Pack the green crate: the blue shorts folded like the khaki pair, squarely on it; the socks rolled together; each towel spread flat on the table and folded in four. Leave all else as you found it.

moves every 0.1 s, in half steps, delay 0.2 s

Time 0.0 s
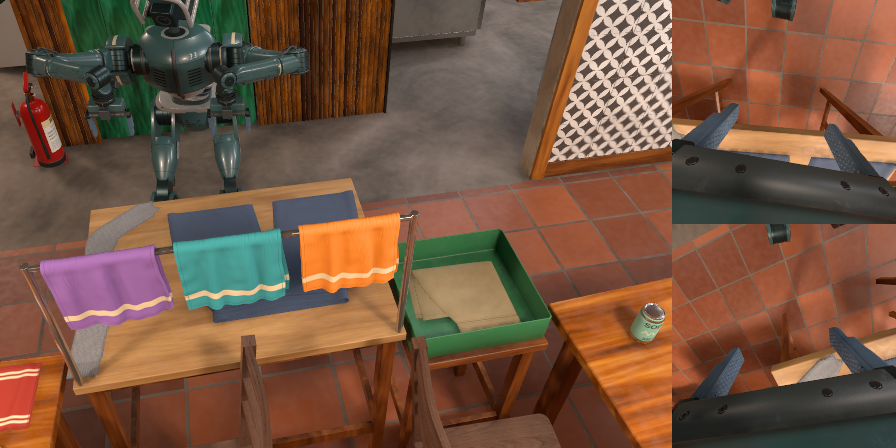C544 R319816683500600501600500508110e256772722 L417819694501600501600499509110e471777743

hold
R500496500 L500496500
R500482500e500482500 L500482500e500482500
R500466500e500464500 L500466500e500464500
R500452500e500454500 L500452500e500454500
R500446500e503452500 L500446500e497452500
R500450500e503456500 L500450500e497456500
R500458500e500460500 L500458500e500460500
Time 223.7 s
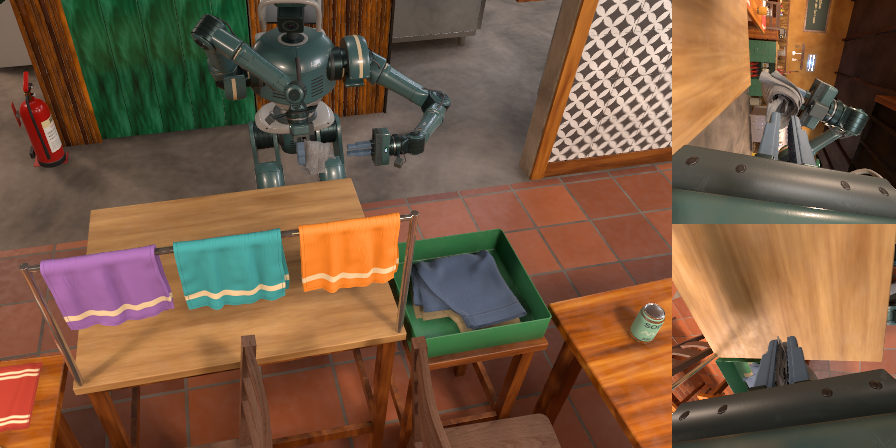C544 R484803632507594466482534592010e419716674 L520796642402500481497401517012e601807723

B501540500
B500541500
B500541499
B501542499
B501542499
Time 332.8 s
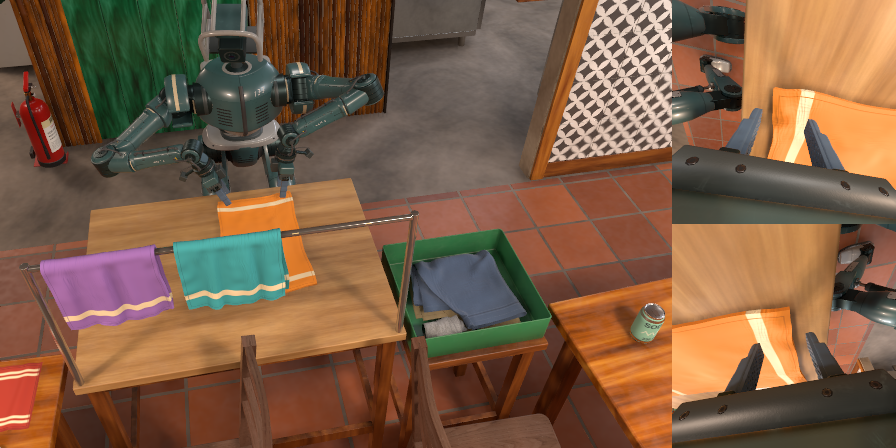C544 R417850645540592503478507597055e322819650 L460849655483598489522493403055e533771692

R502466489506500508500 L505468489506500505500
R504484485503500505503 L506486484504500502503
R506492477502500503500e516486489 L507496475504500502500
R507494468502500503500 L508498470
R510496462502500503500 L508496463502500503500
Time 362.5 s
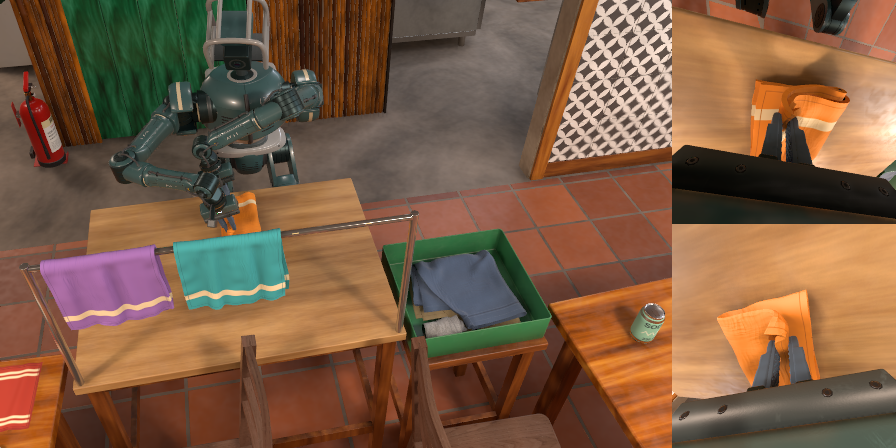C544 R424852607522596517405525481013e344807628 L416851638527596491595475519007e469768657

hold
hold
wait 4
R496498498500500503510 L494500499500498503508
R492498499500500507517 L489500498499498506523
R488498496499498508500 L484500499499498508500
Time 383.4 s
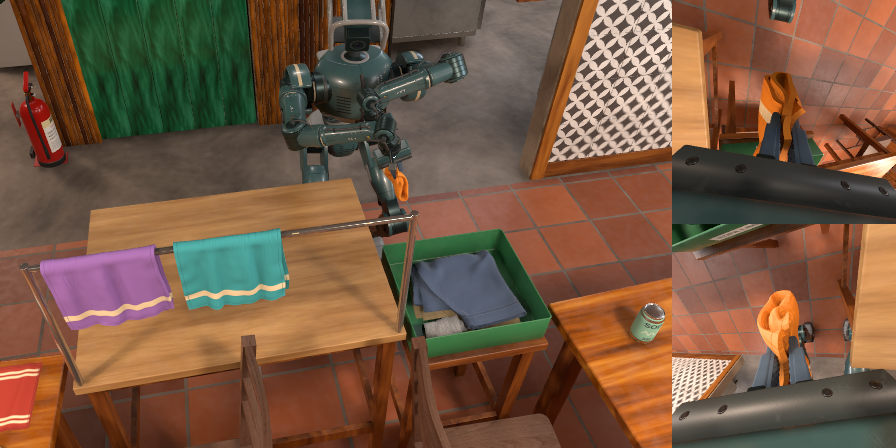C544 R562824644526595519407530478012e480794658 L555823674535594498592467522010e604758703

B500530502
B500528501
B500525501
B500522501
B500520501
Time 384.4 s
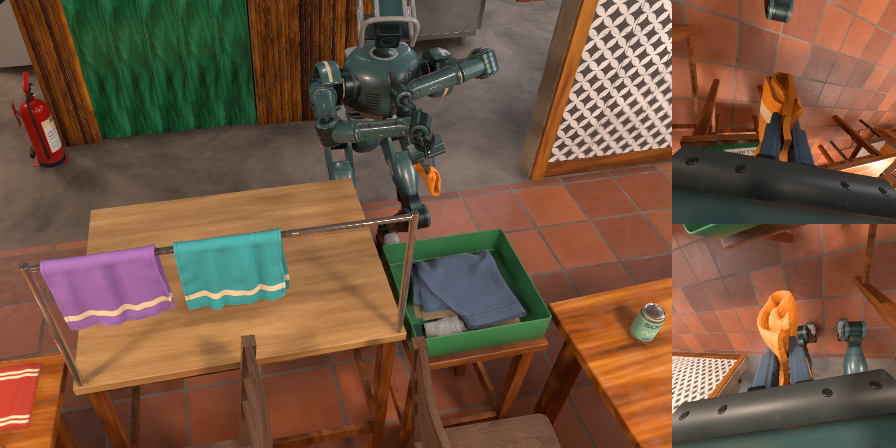C544 R586824651526595519408530477012e504794663 L578823681535594498591467523010e627758710

hold
B507503501
B516506503
B527511504
B537516505
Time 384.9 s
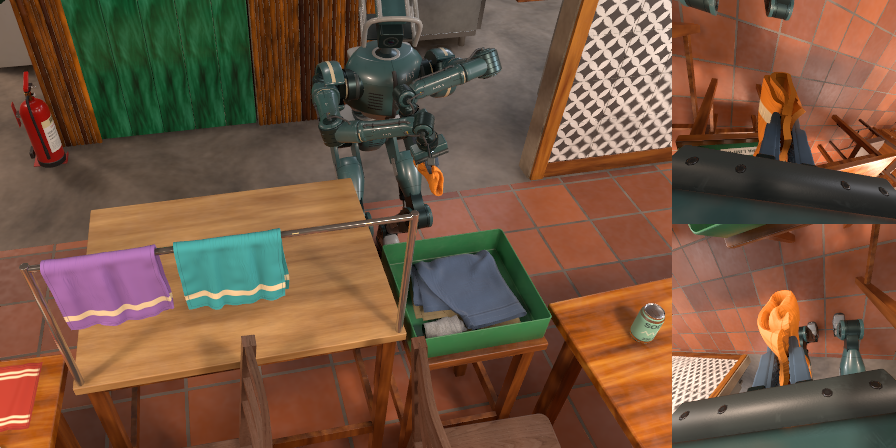C544 R589823649526595519408530477012e507794661 L581823679535594498591466524010e631758708

B546520507
B553523508
B558525509
R500500500500498500500 B561526509
B563527510
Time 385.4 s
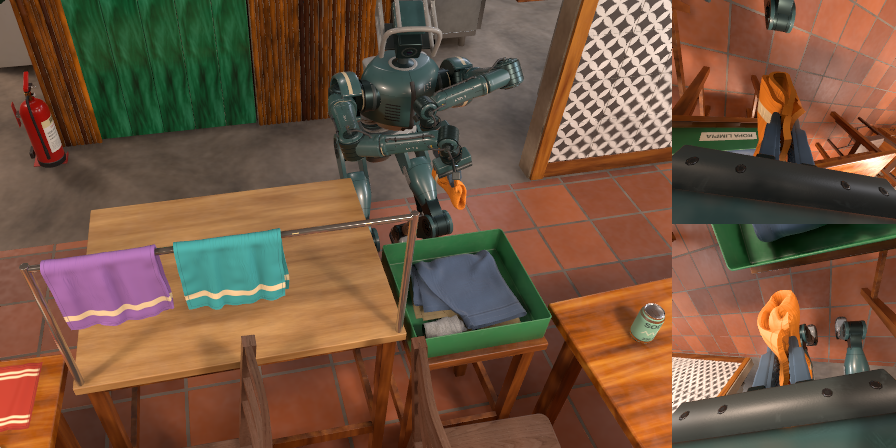C544 R608824629526595520408530474012e526794639 L600823659535594499591467526010e649758689

B564527510
B563527510
B559525509
B554523508
B548520507
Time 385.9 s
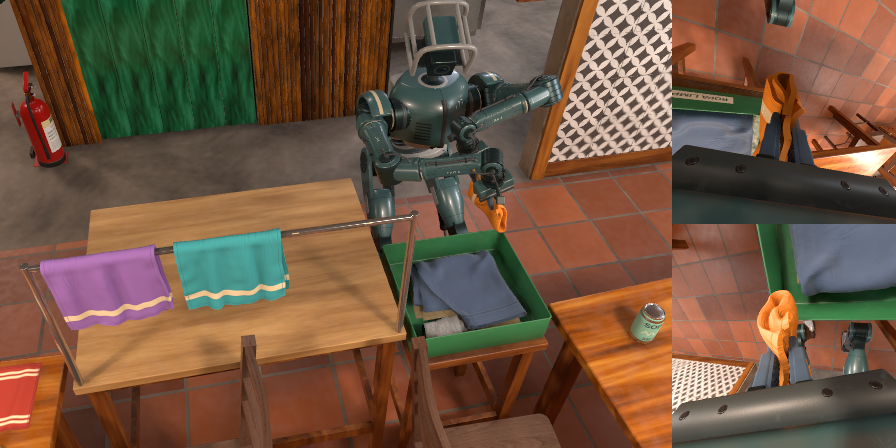C544 R636824604525595521409530471012e553794611 L626823633535594501590467529010e673758665

B540517506
B530513505
B520509503
B510504502
hold
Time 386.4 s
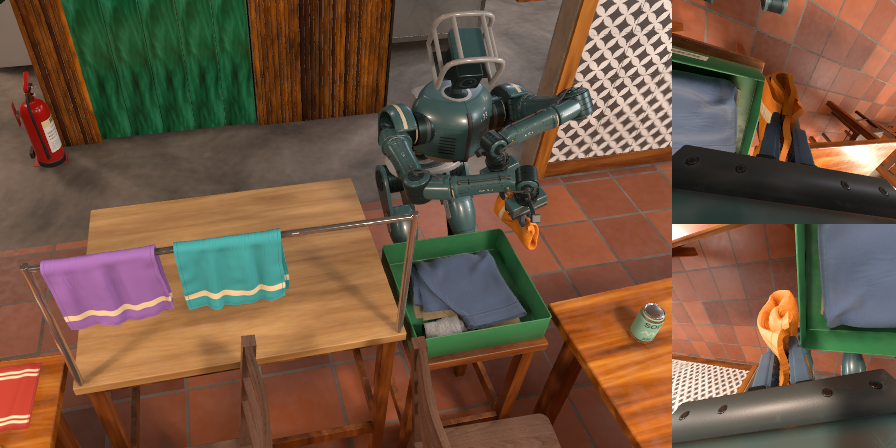C544 R652824589524595521410530469012e569794595 L642823618534594502589467531010e689758651

hold
hold
hold
hold
hold
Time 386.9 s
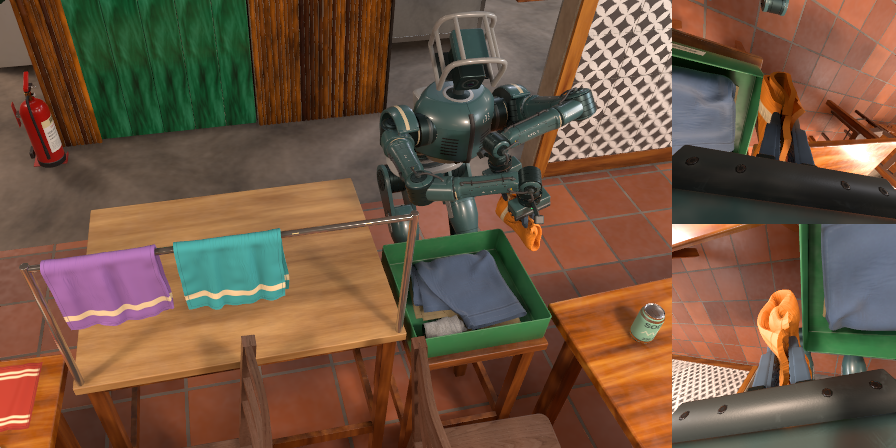C544 R652824589524595521410530469012e569794594 L642823618535594501589467531010e689758651

R496500483500500500500 L499500484500500500500
R492502464500502500500 L498502465500502500500
R488504445500506500500 L497506446500504500500
R487508433500506503500 L496508435500506500500
R485514430500506503500 L495510433499508498500
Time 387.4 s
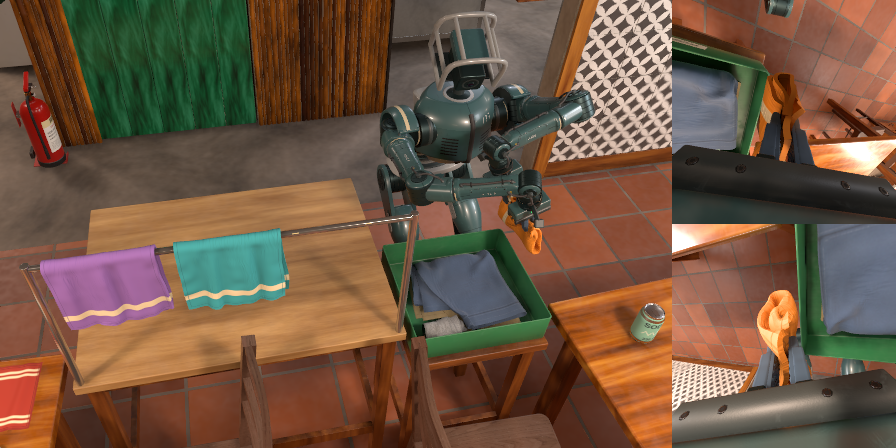C544 R651824582525595521409530471012e570794594 L642823612535594501590466529010e687760648

R486518434498508501500 L495514437499508498500
R487522443498508501500 L497516446498508501500
R490524451498508501500 L497518453498508501500
R490526461500508503500 L496522463498508501500
R490530468498506501500 L495524472e483512490
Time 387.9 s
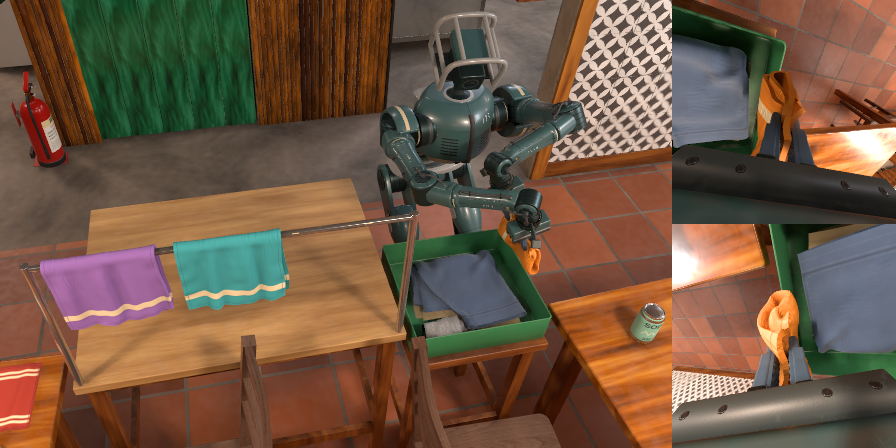C544 R648829566524595519407529477012e573795595 L642827596535594498591466523010e681766643

R493538476498504501500 L497534478498504501500
R496548481 L499544481500502503500
R497558485e499522498 L500556486
R498566487 L499562488500500503500
R495566489 L496564491498500504500
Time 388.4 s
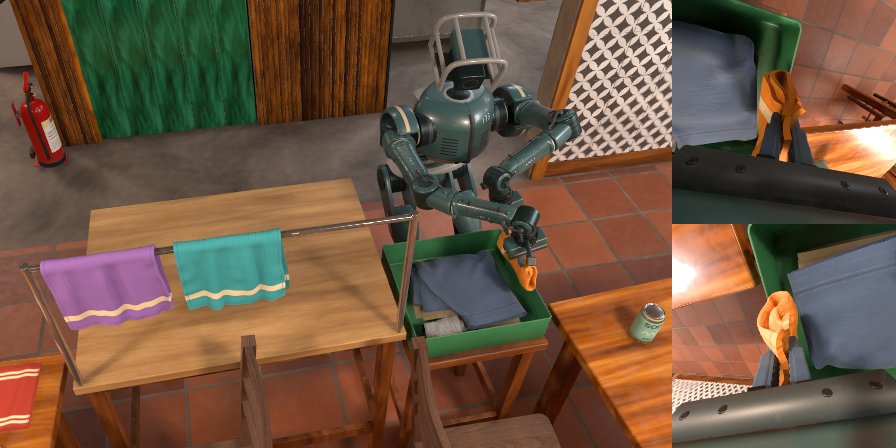C544 R646840560524595518406527479012e574800595 L641837590534594497592467520010e678772639

R493566493502502499500 L493562493
R484560494501502494500 L485558496
R478554496501500492500 L473554497499502498500
R474550494502500489500 L467550494500500497500e455528485
R472546495502500489500 L461546493501500494500
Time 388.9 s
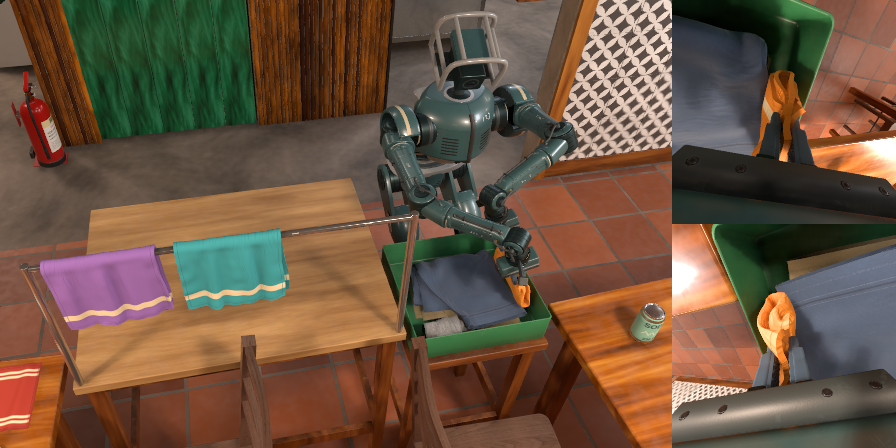C544 R643856558527595518407530480012e569809594 L638853588533594496592468520010e676781636

R469544495502502489500 L458544493
R471542493503502491500e463520499 L458540493500502497500
R477536494503500493500e474516501 L468534493500500497500
R483526497 L478526496
R492514499500500497500 L489514498e489522495
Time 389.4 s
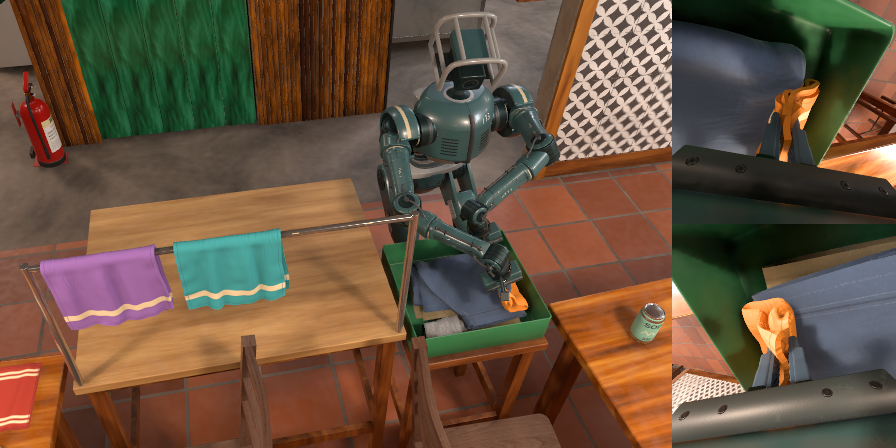C544 R636868556535592520410538481012e560816594 L628864586537593498591464520010e663789633

hold
hold
L500500500
hold
L500500500500502500500
R500500500498500501506 L498500501500502503509
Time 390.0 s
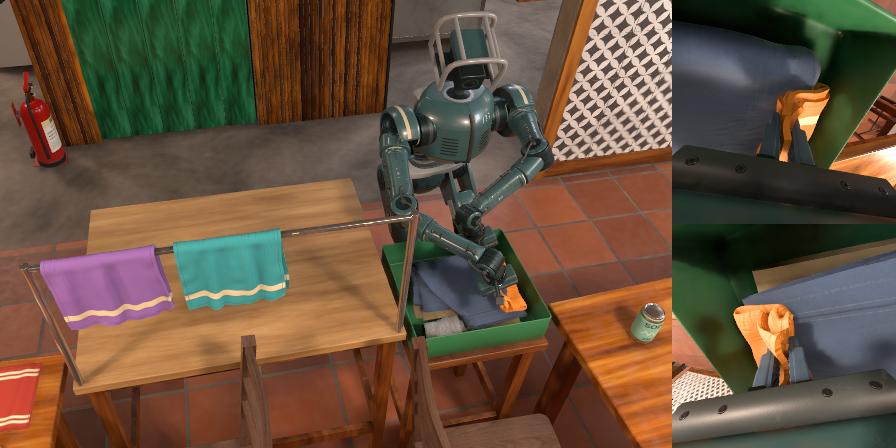C544 R635869556535591520410539481012e559817594 L627866586537593497591464520010e661792632

R497500500497500507500 L497500500500502507500
R494500499498500514514 L493500497498500511515
R491500497495500521500 L488502496497500517500
R483500497494500523520 L481502497497502519523
R477498494494500523500 L475500496497500519500
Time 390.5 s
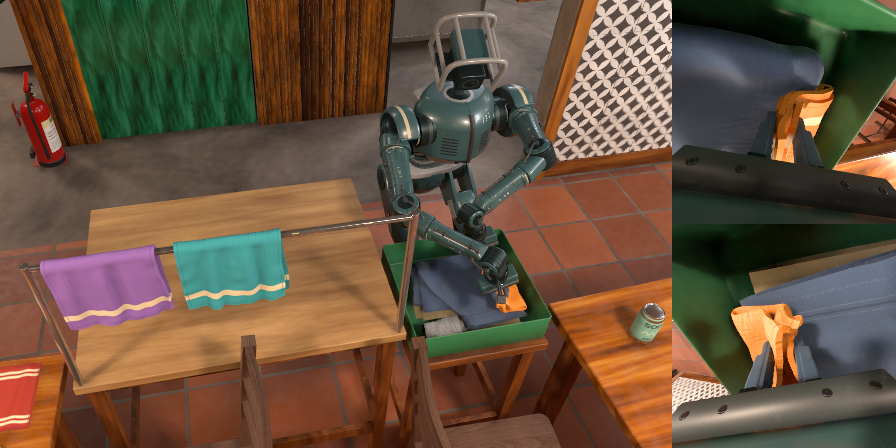C544 R634870556527595518407530480027e561815594 L625866586530595496594471520027e665792632

R469500495496500522527 L468500496497500519527
R463498492496500522500 L464500494496500522500
R454494490497500519519 L457496491496500522519
R449488489497500519500 L452488490497500519500e493500500
R453478492496500515500 L453478492496500515500e486490500
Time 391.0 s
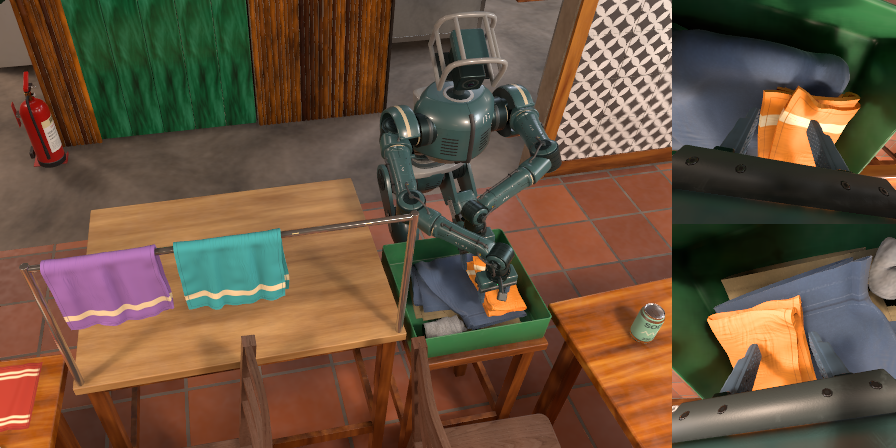C544 R626869554508599514403511479070e563812593 L617865584512599492597490520071e668793632

R471464493499500508500 L469462495
R488456496 L488454496500500503500
R497456500 L497456500
R498466501 L500468500
hold
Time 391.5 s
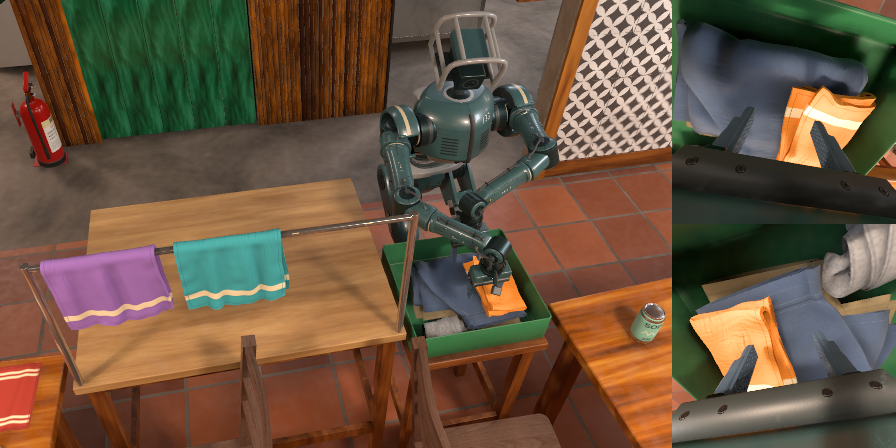C544 R619861552501599512402504479071e560808593 L610857583505599490598497520072e666790632

R500496500 L502496499
hold
hold
L506504505500500503500
L511508512502500506500
L517514517502498510500
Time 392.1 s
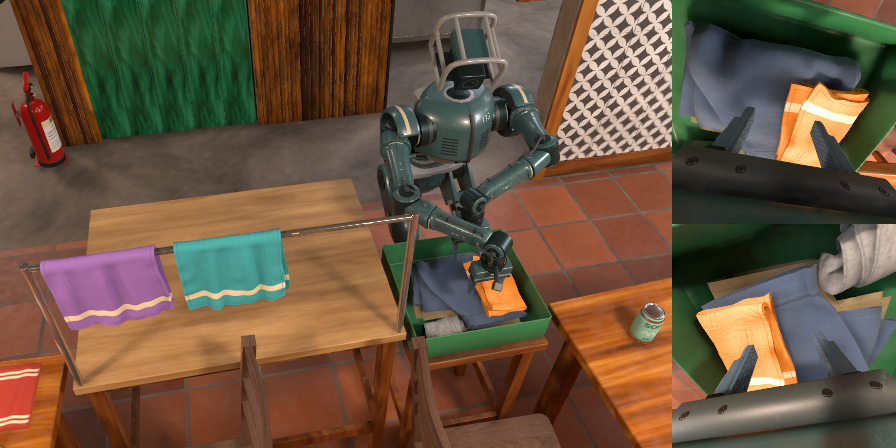C544 R619858553501599513402504479071e560806593 L610854583505599490598497520072e667788633

L518518519502498513500
L520522518502500513500
L514524517502500513500
L510526515502500510500
L506528513501500509500
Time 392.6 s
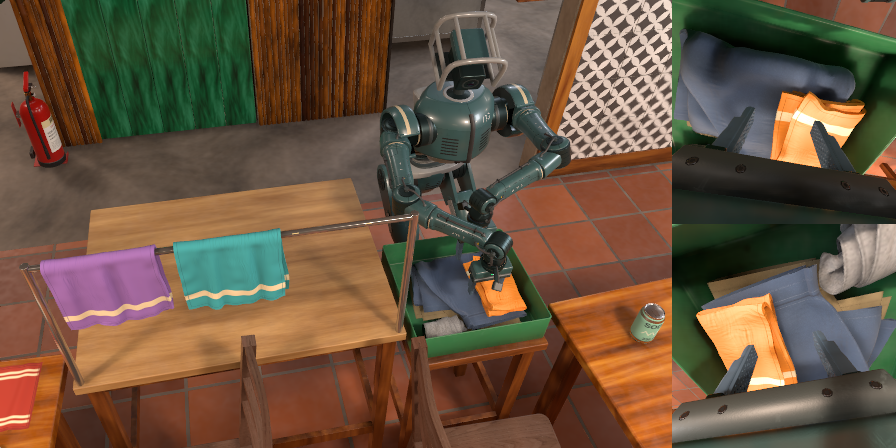C544 R619858553501599513402504479071e560806593 L614859587495600492598507521072e678791634

L504532509501500509500e519514503
L502536506500500507500
L498534501
L492532499
L478522496
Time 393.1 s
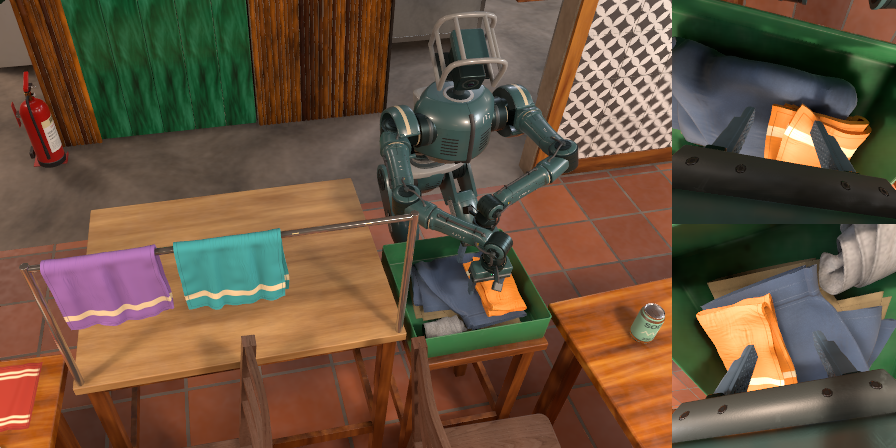C544 R619858553501599513402504479071e560806593 L616867590488599492597514521072e683796635

L468510496
L469498495
L477488494
L485478493499500498500
L495468493500500497500
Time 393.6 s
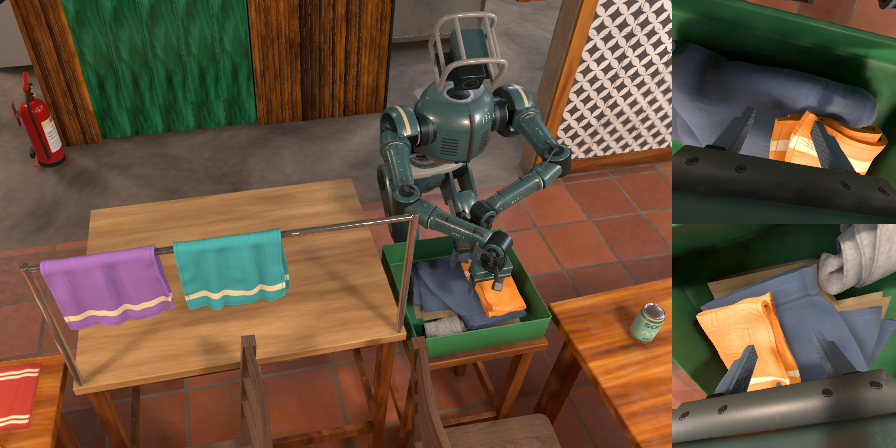C544 R619858553501599513402504479071e560806593 L610870588488599493597513521072e676798633

L503464493501498494500
L504466495501500494500
L502472496
L502480496500500497500
L502488496
